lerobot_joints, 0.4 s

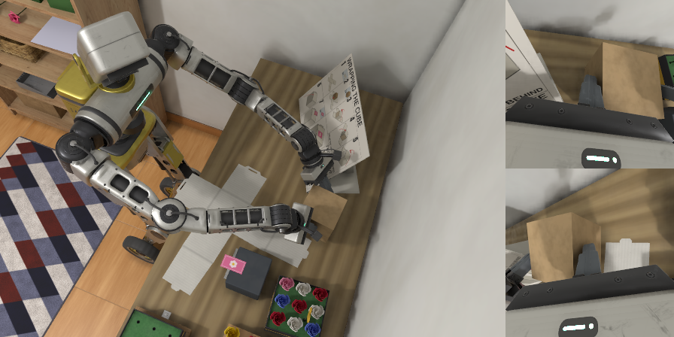R joints 78 10 -80 41 83 -50 26, 694 -50 118, 46 37 -81, 12 -92 -36, 0. L joints 59 11 -44 58 36 -58 21, 700 90 119, 65 -25 -72, -21 -97 14, 0. Torso joints 416. Base. Camera 661 -543 1290, -17 45 -88, 91 41 4
{"right_j1.pos": 77.9, "right_j2.pos": 10.3, "right_j3.pos": -79.9, "right_j4.pos": 41.2, "right_j5.pos": 83.0, "right_j6.pos": -50.3, "right_j7.pos": 26.3, "right_grip.pos": 0, "left_j1.pos": 58.6, "left_j2.pos": 11.4, "left_j3.pos": -43.9, "left_j4.pos": 58.2, "left_j5.pos": 36.4, "left_j6.pos": -57.6, "left_j7.pos": 21.1, "left_grip.pos": 0, "t1.pos": 415.8, "forward.pos": 0.0, "left.pos": 0.0, "turn_left.pos": 0.0}

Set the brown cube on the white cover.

{"right_j1.pos": 78.8, "right_j2.pos": 23.1, "right_j3.pos": -85.2, "right_j4.pos": 66.8, "right_j5.pos": 77.8, "right_j6.pos": -49.6, "right_j7.pos": 42.9, "right_grip.pos": 0, "left_j1.pos": 53.4, "left_j2.pos": 16.1, "left_j3.pos": -46.1, "left_j4.pos": 76.5, "left_j5.pos": 33.2, "left_j6.pos": -64.6, "left_j7.pos": 31.1, "left_grip.pos": 0, "t1.pos": 415.3, "forward.pos": 0.0, "left.pos": 0.0, "turn_left.pos": 0.0}
